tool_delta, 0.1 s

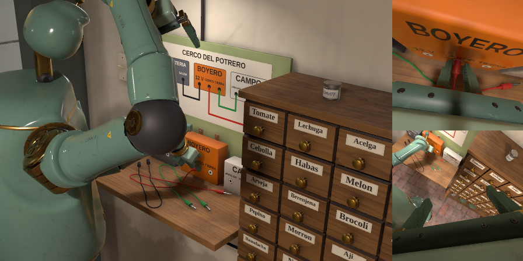R -55 233 1017, 38 73 56, 91 -41 -8, 110. L 1 794 1613, 42 79 45, 72 1 -69, 24. Base. Camera 849, 0 37 93, 100 -1 0

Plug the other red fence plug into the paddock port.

L501501486500500500500 B500500500
